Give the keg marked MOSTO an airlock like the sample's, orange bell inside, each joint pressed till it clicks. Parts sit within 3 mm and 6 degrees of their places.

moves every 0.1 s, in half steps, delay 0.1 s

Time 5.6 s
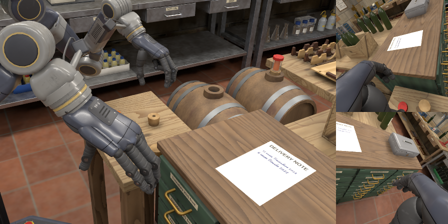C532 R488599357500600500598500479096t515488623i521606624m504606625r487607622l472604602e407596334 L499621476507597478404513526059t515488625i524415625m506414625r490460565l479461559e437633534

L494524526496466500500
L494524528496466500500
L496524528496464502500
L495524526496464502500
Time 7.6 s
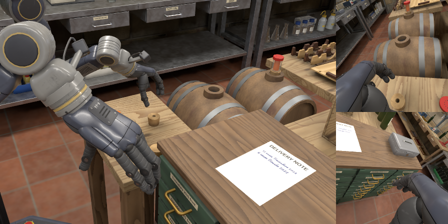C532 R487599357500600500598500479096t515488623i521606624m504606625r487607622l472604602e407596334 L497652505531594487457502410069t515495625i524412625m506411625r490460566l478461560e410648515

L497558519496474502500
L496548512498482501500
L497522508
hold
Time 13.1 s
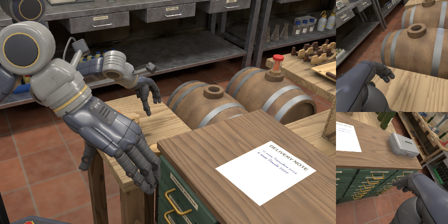C532 R488599357500600500598500479096t515488623i521606624m504606625r487607622l472604602e407596334 L494661507531594489467500406069t515495625i524411625m506411625r490460566l479461559e399650506

L439498478500518500500
L444500480500516500500
L454502484501514502500
L474502494
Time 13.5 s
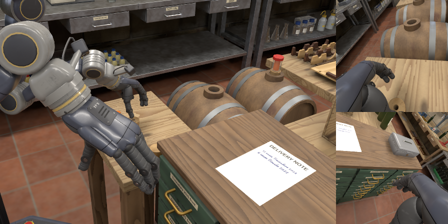C532 R487599357500600501598500479096t515488623i521606624m504606625r487607622l472604602e407596334 L481661502529595485455500410069t515495625i524411625m506411625r490460566l479461559e381646489

hold
L499500503
hold
L498504501t500496500i500505500m500504500
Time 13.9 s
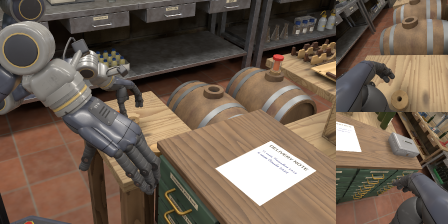C532 R488599357500600500598500479096t515488623i521606624m504606625r487607622l472604602e407596334 L479661502528595485454500411069t515495625i524411625m506411625r490460566l479461559e380645488

L500524500t500495500m500505500
L503542501i500505500m500505500
L501544502t500496500i500505500m500505500
L499538503t500496500i500505500m500505500
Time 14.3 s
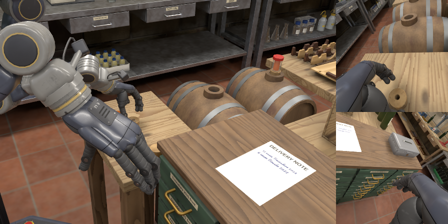C532 R487599357500600500598500479096t515488623i521606624m504606625r487607622l472604602e407596334 L480667502528595485454500411060t515491625i524416625m506416626r490460566l479461559e377644486

L498524501t500496500i500505500m500505500
L498512501t500496500i500505500m500505500
L499504503t500496500i500505500m500505500
Lt500496500i500505500m500506500
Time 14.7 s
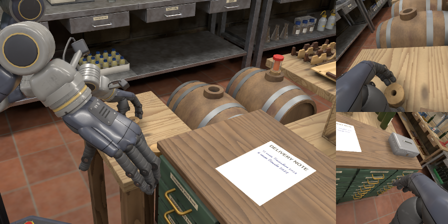C532 R487599357500600500598500479096t515488623i521606624m504606625r487607622l472604602e407596334 L480672502528595485454500411049t515487625i524423625m506422626r490460566l479461559e375643485

Lt500496500i500505500m500505500
Lt500496500i500505500m500506500
Lt500496500i500505500m500506500
Lt500495500i500505500m500506500
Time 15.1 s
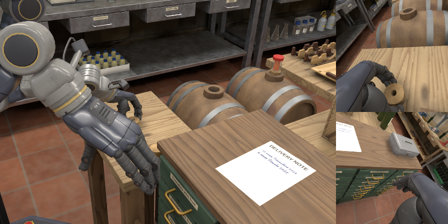C532 R487599357500600500598500479096t515488623i521606624m504606625r487607622l472604602e407596334 L480672502528595485454500411039t515482625i524428625m506429626r490460566l479461559e375643485

Lt500498500i500501500m500501500
Lt500493499i500501500m500502499r500500499
Lt500489498i500503499m500503498r500500497l500500497
Lm500504498
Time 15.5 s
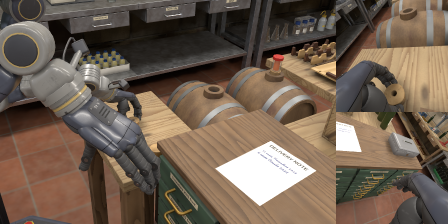C532 R487599357500600500598500479096t515488623i521606624m504606625r487607622l472604602e407596334 L480672502528595485454500411036t515481625i524429626m506430626r490460565l479461559e375643485

Lt500489498i499506499m500507498r500500497l501500497
Lr500500497l501499498
Lr500500497l501499498
L498484501t501490499r500500497l500500498
L499462503r500500497l500500498e515506505
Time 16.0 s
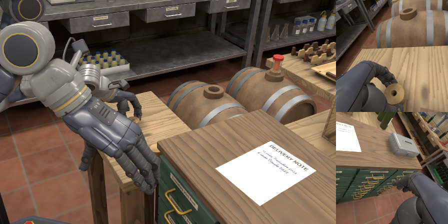C532 R487599357500600500598500479096t515488623i521606624m504606625r487607622l472604602e407596334 L480672502528595485454500411036t515481624i524430626m507431625r490460561l479460555e376643486

L526460520500498500500
L555472538500496500500t501489498m500505498r500499497l500499498
L575476549500494500500
L581476555500492500500
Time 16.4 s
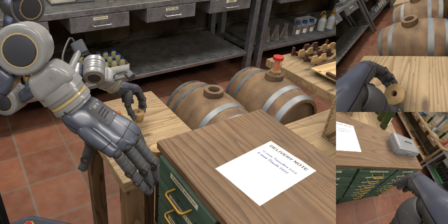C532 R487599357500600501598500479096t515488623i521606624m504606625r487607622l472604602e407596334 L488664507529595486456500410036t515481625i523430626m507431625r490460558l479460553e393649499

L582474557498492501500
L582472557499492498500r500499499l500499499
L582470557499492498500
L583470554500492500500
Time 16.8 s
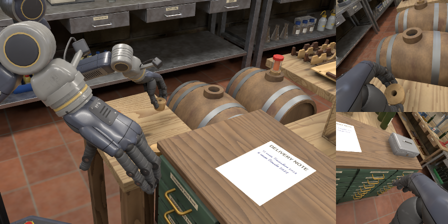C532 R488599357500600500598500479096t515488623i521606624m504606625r487607622l472604602e407596334 L507659519530595488462500408036t515481624i524430626m507431625r490459557l478459551e416646522

L583470554500494500500r499499499
L583472554499494498500
L581472555501492497500
L579474554501492497500
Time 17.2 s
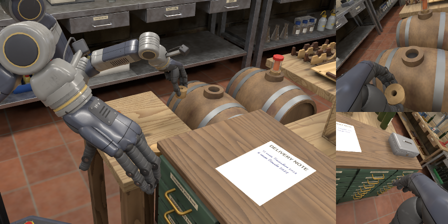C532 R488599357500600500598500479096t515488623i521606624m504606625r487607622l472604602e407596334 L526653531530595489467499406036t515481624i524430626m507431625r490458556l478458551e434637531

L571486546499494498500e558454519
L557502537500494500500e544464512
L532508524e523480503
hold
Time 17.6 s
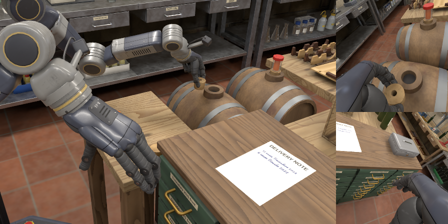C532 R488599357500600500598500479096t515488623i521606624m504606625r487607622l472604602e407596334 L541651540530595490472499404036t515481624i524430626m507431625r490458556l478458551e444629533

hold
hold
L498498501
hold
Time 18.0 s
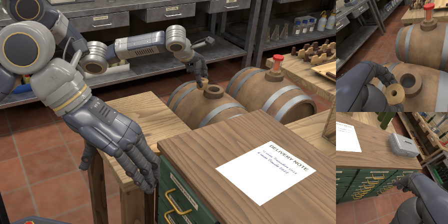C532 R487599357500600500598500479096t515488623i521606624m504606625r487607622l472604602e407596334 L541652541530595490472499404036t515481624i524430626m507431625r490458556l478458551e444629533

L514500507
L547504524
L563506532
L549506525
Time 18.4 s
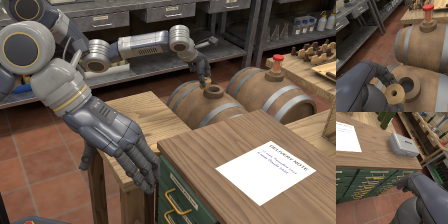C532 R487599357500600500598500479096t515488623i521606624m504606625r487607622l472604602e407596334 L548652544530595490472499404036t515481624i524430626m507431625r490458556l478458551e450623533

L528506515
L509504507
L499504503
L497506499
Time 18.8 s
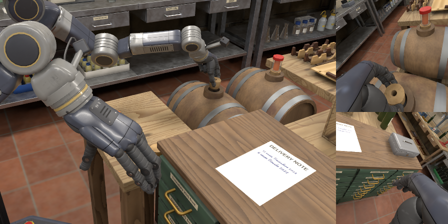C532 R488599357500600500598500479096t515488623i521606624m504606625r487607622l472604602e407596333 L554654547530595490472499404036t515481624i524430626m507431625r490458556l478458551e453621533

L497510499
L497516499
L498516501
L498508501
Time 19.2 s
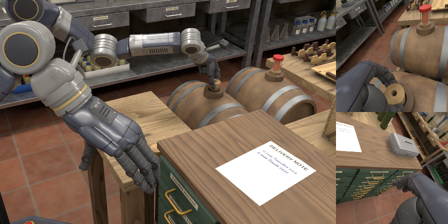C532 R488599357500600500598500479096t515488623i521606624m504606625r487607622l472604602e407596334 L554657547530595490472499404036t515481624i524430626m507431625r490458556l478458551e452622532

hold
hold
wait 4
L497508499
L497518499
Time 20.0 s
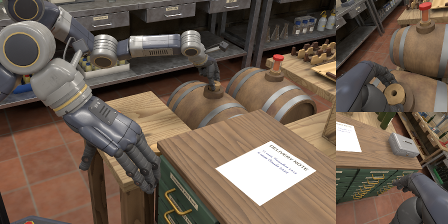C532 R488599357500600500598500479096t515488623i521606624m504606625r487607622l472604602e407596334 L554658547531595491472500404036t515481624i524430626m507431625r490458556l478458551e452622532

L497514499
Lt502489498m499504500r500499500
hold
hold
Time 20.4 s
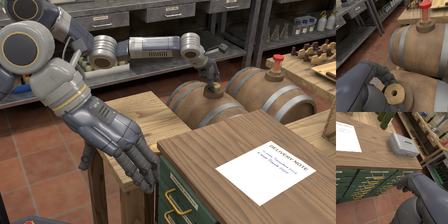C532 R487599357500600500598500479096t515488623i521606624m504606625r487607622l472604602e407596334 L554659547531595491472500404036t516481624i523430626m506431625r490458556l478458551e452623532

L496504502t500494499i500503499m500502500
L496500500t499500500i500501500m501500500r500501500
L496498500t500502500i500499500m501498500
L498496501t500503500i500497500m500497500
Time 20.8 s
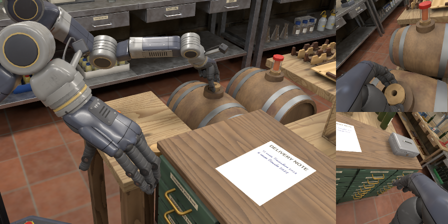C532 R488599357500600500598500479096t515488623i521606624m504606625r487607622l472604602e407596334 L554659547531595491472500404037t516482624i524430626m507430625r490458556l478458551e452623532

L498484501t500504500i500496500m500496500
L498472501t500507500i500490500m500491500r500501502l500501501
L500474511i500490500m500490500r500502503l500501503
L503482523t499503500r500501506l500501503
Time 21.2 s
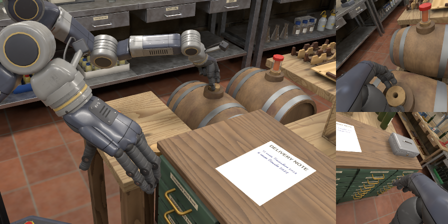C532 R488599357500600500598500479096t515488623i521606624m504606625r487607622l472604602e407596334 L554656547531595491472500404049t516488624i524423626m507424625r490459557l478459552e453621532

L507492538l501502506e508482514
L510500546r500500503l500500503e509480516
L506510530t500499500r500500502l500500503
L499520509r500500502l500500502
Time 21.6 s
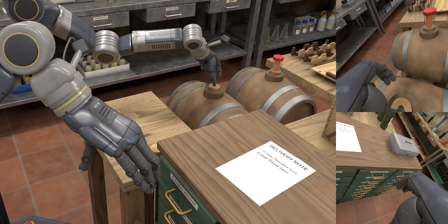C532 R488599357500600500598500479096t515488623i521606624m504606625r487607622l472604602e407596333 L556655555530595490472499404057t515489624i524418626m507418625r490460562l478460557e454618535

L496530500r500500502
L497534499r500500502
L497546499r500500502l501500501
L499556498501498502500
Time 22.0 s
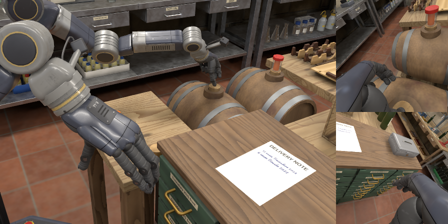C532 R487599357500600501598500479096t515488623i521606624m504606625r487607622l472604602e407596334 L556657556532594490471499404056t517489624i524418626m507418625r490460565l478461559e454619535

L499562498t498500501
L500566496
L500566496t497499501
hold
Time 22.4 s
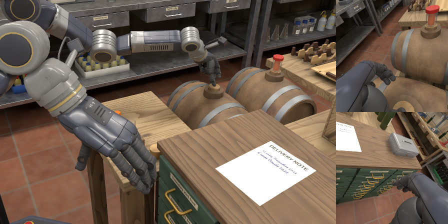C532 R486599357500600501598500479096t515488623i521606624m504606625r487607622l472604602e407596334 L556658556533593487471498404057t517489624i524418626m507418625r490460566l479461559e454619535

Lt496499501
Lt495499501
L501560493t495503501i500496500m500495500
L501538493t495506501i500494500m500494500
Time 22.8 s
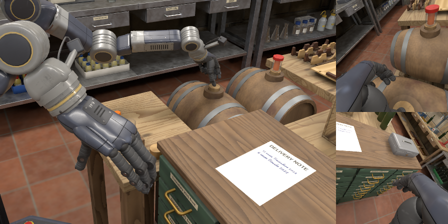C532 R486599357500600501598500479096t515488623i521606624m504606625r487607622l472604602e407596334 L556658556533593487470497405057t517489624i524417626m507417625r490460566l479461559e454619535

L500510494t495508501
L502480495t494510501
L496456491t495511500
L469456467506504500500t498510499e480514508
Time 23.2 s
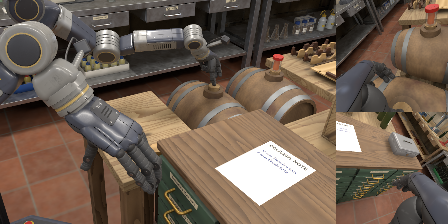C532 R489600357499600500598501478096t515488623i521606624m504606625r487607622l472604602e407596334 L557654555530595489472498404069t512496625i524412626m507412625r490460566l479461559e455619535

L441474447504510498500t502500499e456538508
L429490434502514499500t504497500e447550498
L427494428500514500500e447550492
L426496425500514500500t502498500
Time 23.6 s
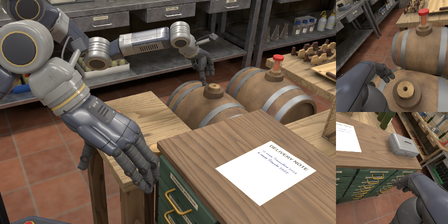C532 R487599357500600500598500479096t515488623i521606624m504606625r487607622l472604602e407596333 L542650542530595488463500407069t514496625i524412626m507412625r490460566l479461559e443629535

L427494424500516500500
L426494425500516500500
L424492426499516503500
L426492425499516503500e459526480
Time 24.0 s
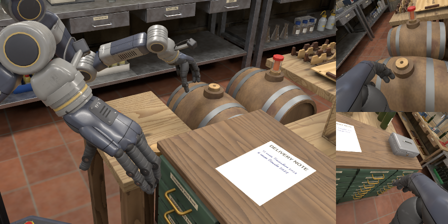C532 R488599357500600500598500479096t515488623i521606624m504606625r487607622l472604602e407596333 L526649525529595485453500412068t515495624i524412626m507412625r490460566l479461559e432638530

R498500501 L426494425500514500500e459524480
L426496425500514500500
L426494425498516501500
L426492425499516503500
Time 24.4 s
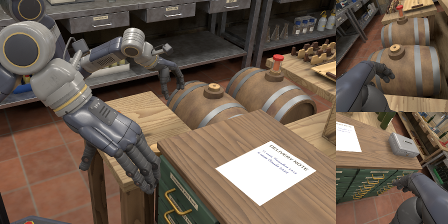C532 R488599357500600500598500479096t515488623i521606624m504606625r487607622l472604602e407596334 L510647508527594481443500418068t515495624i524412626m507412625r490460566l479461559e422644524

L426494427501516502500
L426494427500516500500
L426494427498514501500e464512471
L426494427498514501500e468510476
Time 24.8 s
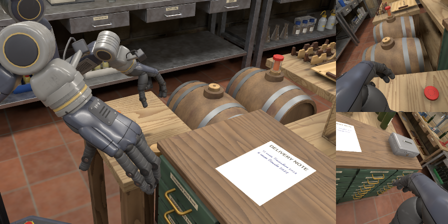C532 R488599357500600500598500479096t515488623i521606624m504606625r487607622l472604602e407596334 L493646491525594479434500425068t515495624i524412626m507412625r490460566l479461559e413648517

L430496430500516500500
L438510439500514500500
L450520453500510500500
L472514475
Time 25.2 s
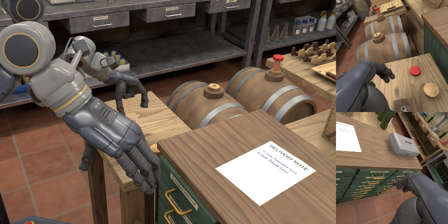C532 R488599357500600500598500479096t515488623i521606624m504606625r487607622l472604602e407596334 L480647477523594476427501432068t515495624i524412626m507412625r490460566l479461559e400650507

hold
hold
L501502502
hold
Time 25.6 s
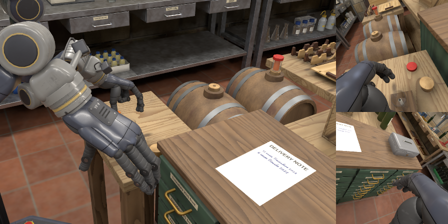C532 R488599357500600500598500479096t515488623i521606624m504606625r487607622l472604602e407596334 L479648476523594476427501432068t515495624i524412626m507412625r490460566l479461559e398650506

L498502501t500496500i500503500m500504500
L499522503t500495500i500504500m500505500
L501542502
L498548501500500500500t500496500i500504500m500505500
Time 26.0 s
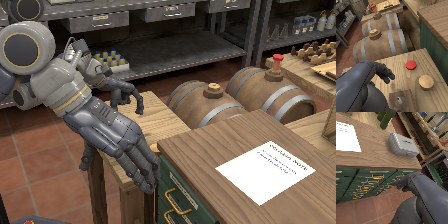C532 R488599357500600500598500479096t515488623i521606624m504606625r487607622l472604602e407596334 L479653476522594476427500432060t515491624i524415626m507416625r490460566l479461559e389649499

L498546501t500496500i500504500m500505500e440482455
L499536503t500496500i500504500m500505500
L500524504t500496500i500505500m500505500
L497514503t500496500i500505500m500505500
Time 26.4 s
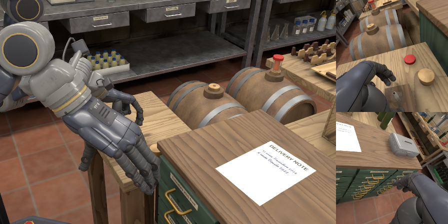C532 R487599357500600500598500479096t515488623i521606624m504606625r487607622l472604602e407596334 L479661476522595476427500432051t515487624i524420626m507422625r490460566l479461559e380646493

L496506502t500496500i500505500m500505500
Lt500496500i500506500m500505500
L499500503t500496500i500506500m500505500
Lt500496500i500506500m500505500
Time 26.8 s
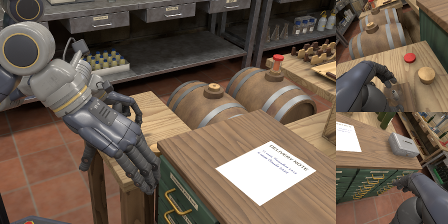C532 R487599357500600500598500479096t515488623i521606624m504606625r487607622l472604602e407596334 L479662476522594476427500432040t515482624i524427626m507428625r490460566l479461559e378645492

Lt500496500i500506500m500505500
Lt500496500i500506500m500505500
Lt499500500i500506500m499500500
Lt500495499i500503499m500502499
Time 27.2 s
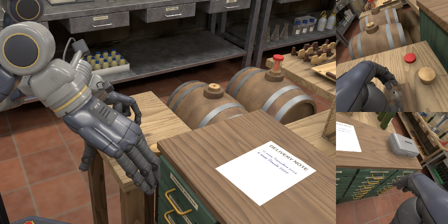C532 R488599357500600500598500479096t515488623i521606624m504606625r487607622l472604602e407596334 L479662476523594476427500432033t515480625i524432626m507432626r490460566l479461559e379645492

Lt501484497i499507498m499506498r500500498l500500498
L497502503t502476494i498510497m500510497r500500497
Lt502481495i499509497m500508497l501500497
Lt502481495i499511497m500510497r500500497
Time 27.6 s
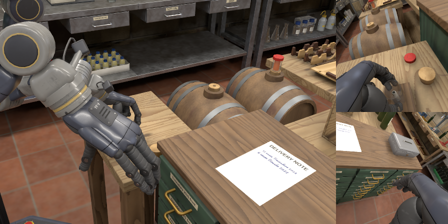C532 R487599357500600500598500479096t515488623i521606624m504606625r487607622l472604602e407596334 L479662476523594476427500432030t515478624i524432626m506432625r490460563l479460557e378645492

Lr500500497l501499498
Lt502480495i498511497l500500498
Lt502479495r500500497l500500498
Li498512497l500500498
Lt502478494m499510496r500499497l500499498
Lm499511496l500499498
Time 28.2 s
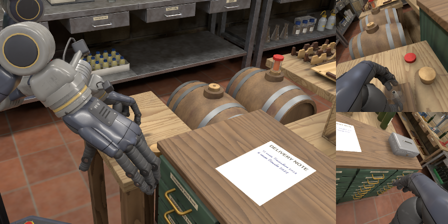C532 R488599357500600500598500479096t515488623i521606624m504606625r487607622l472604602e407596334 L479662476522594476427500432030t515478624i524433625m506433625r490459558l479459553e378645492

Lt502477494r500499498l500499498
Lm500511496r500499498
L498486501t502476493i498513496l500499499
L500464500t502475493r499499499
L501448502m500512496r499498499
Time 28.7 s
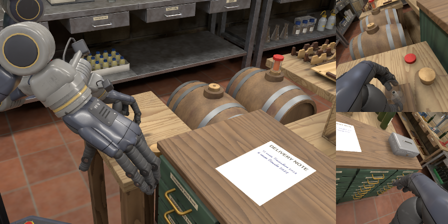C532 R487599357500600500598500479096t515488623i521606624m504606625r487607622l472604602e407596334 L479658476523594476427500432030t515478624i525433625m506433625r490459556l478458551e382646494

L499442503t502474493
L504446509i497514496
L526464532498494501500e612504588
L550480553498488501500e598494574
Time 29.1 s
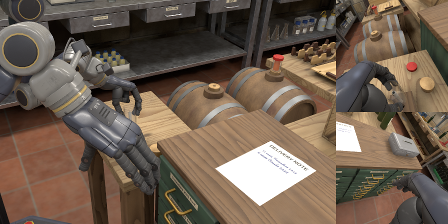C532 R487599357500600501598500479096t515488623i521606624m504606625r487607622l472604602e407596334 L482648479523594477428500431030t515478624i524433625m506433625r490457556l478458551e402650509

L564486565500486500500
L570486570500486500500
L570484570500486500500
L570484570500484500500
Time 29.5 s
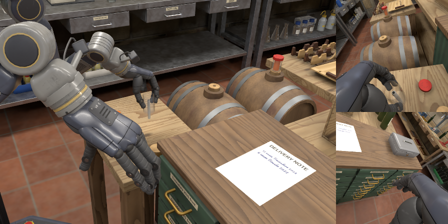C532 R488599357500600500598500479096t515488623i521606624m504606625r487607622l472604602e407596334 L498645494525595479436500423030t515478624i524433625m506433625r490457556l478458551e418646520

L570484570500484500500
L570484570499484498500e552472537
L570484570501484497500e549468536
L569484573502486499500
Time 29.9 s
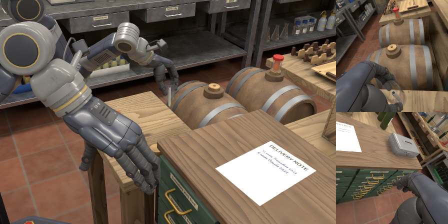C532 R488599357500600500598500479096t515488623i521606624m504606625r487607622l472604602e407596334 L514641509527595482446500416030t515478624i524433625m506433625r490457556l478458551e431640528

L569484571500486500500
L570486569499484498500
L570486569501484497500
L570484569502484499500e548456521
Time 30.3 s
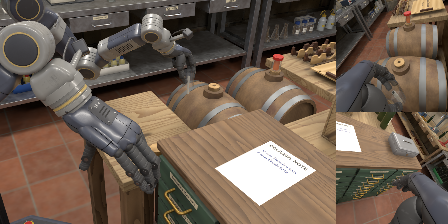C532 R488599357500600500598500479096t515488623i521606624m504606625r487607622l472604602e407596334 L531638525529595485456500410030t515478624i524433625m506433625r490457556l478458551e441632532

L570484569502484499500
L569486571501484497500
L566492566499486498500
L559500558500488500500
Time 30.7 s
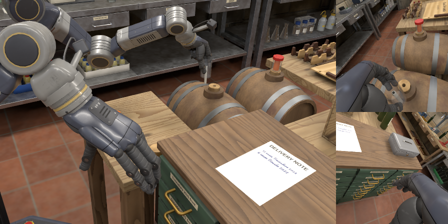C532 R488599357500600500598500479096t515488623i521606624m504606625r487607622l472604602e407596334 L547636540531595489467499406030t515478624i524433625m506433625r490457556l478458551e452621535

L542520543502490499500
L525534529501494497500
L510524513501496497500
hold
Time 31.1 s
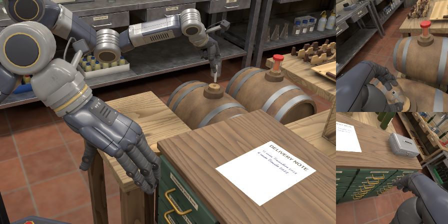C532 R488599357500600500598500479096t515488623i521606624m504606625r487607622l472604602e407596333 L554641548532594490472500404030t515478624i524433625m506433625r490457556l478458551e455618534

hold
hold
hold
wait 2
L497498499
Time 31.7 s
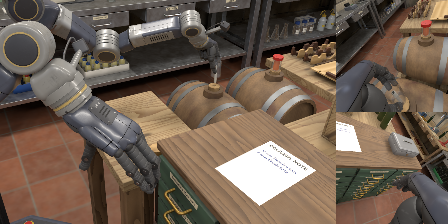C532 R488599357500600500598500479096t515488623i521606624m504606625r487607622l472604602e407596334 L554641547532594491472500404030t515478624i524433625m506433625r490457556l478458551e455618534

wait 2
L498500501
L500506500502500506500
L500512500502500510500
L500514500
L498516501501500502500
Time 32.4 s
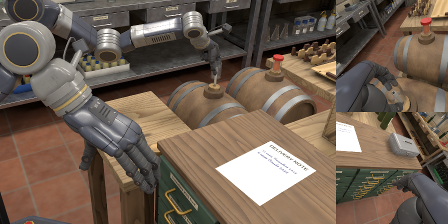C532 R488599357500600500598500479096t515488623i521606624m504606625r487607622l472604602e407596334 L554643547528596492472500404030t515478624i524433625m506433625r490457556l478458551e456617533

L497516499
L497516499
hold
L498502501
